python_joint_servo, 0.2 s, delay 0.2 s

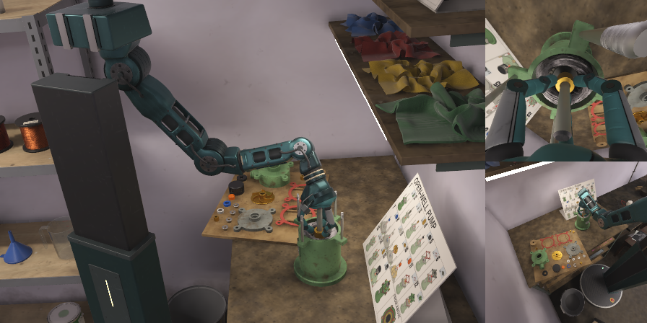R joints 68 30 72 -32 -77 -127, 211 -494 150, -1 -1 -100, 52 85 -1, 28, tips 0 -25 151, 19 11 150, -17 10 150. Torso joints 844. Base. Camera -928 -946 1041, 75 46 -47, 48 -87 -8
arm.servo_j([1.195, 0.520, 1.258, -0.565, -1.338, -2.211])
arm.gripper.move(0.028)
arm.move_thumb(0.000, -0.025, 0.151)
arm.move_index(0.019, 0.011, 0.150)
arm.move_middle(-0.017, 0.010, 0.150)
torso.move(0.844)
base.move(0.000, 0.000, 0.000)

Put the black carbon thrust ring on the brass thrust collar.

arm.servo_j([1.195, 0.556, 1.428, -0.550, -1.511, -2.321])
arm.gripper.move(0.037)
arm.move_thumb(0.000, -0.027, 0.152)
arm.move_index(0.023, 0.013, 0.152)
arm.move_middle(-0.023, 0.013, 0.152)
